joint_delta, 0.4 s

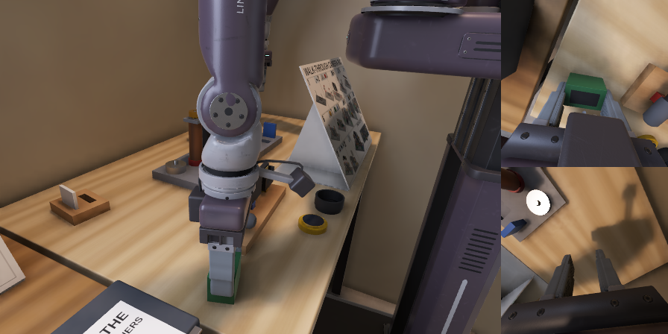R joints 17 37 45 67 -1 31 105, 470 -315 151, 0 -1 -100, 86 -51 0, 36. L joints 55 39 62 78 -32 0 -7, 226 422 35, 0 0 -100, 26 -97 0, 55. Torso joints 825. Base. Camera 86 725 331, 32 -86 -40, -93 -37 5

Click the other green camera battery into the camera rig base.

L500492495513500501499490 B500500500
